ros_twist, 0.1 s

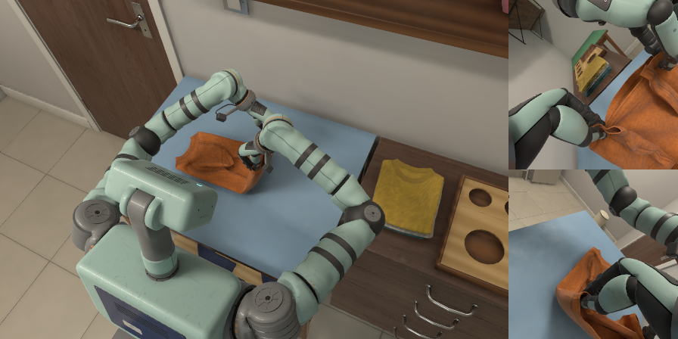R 475 18 153, 0 -7 -100, -1 100 -7, 0, tips 12 30 105, 18 42 105, 4 43 106. L 604 27 153, 6 -12 -99, -9 99 -12, 0, tips 12 -30 105, 18 -41 105, 3 -39 106. Base. Camera -57 -369 1125, 45 32 -83, 46 -88 -10

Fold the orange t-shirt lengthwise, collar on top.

right_twist: {linear: {x: 0.002, y: -0.020, z: -0.001}, angular: {x: 0.04, y: 0.00, z: 0.00}}
right_gripper: {position: 0.000}
right_thumb: {thumb_x: 0.000, thumb_y: 0.000, thumb_z: 0.000}
right_index: {index_x: 0.000, index_y: 0.000, index_z: 0.000}
right_middle: {middle_x: 0.000, middle_y: 0.000, middle_z: 0.000}
left_twist: {linear: {x: 0.002, y: -0.020, z: -0.001}, angular: {x: 0.04, y: 0.00, z: 0.00}}
left_gripper: {position: 0.000}
left_thumb: {thumb_x: 0.000, thumb_y: 0.000, thumb_z: 0.000}
left_index: {index_x: 0.000, index_y: 0.000, index_z: 0.000}
left_middle: {middle_x: 0.000, middle_y: 0.000, middle_z: 0.000}
cmd_vel: {linear: {x: -0.006, y: 0.096}, angular: {z: 0.00}}
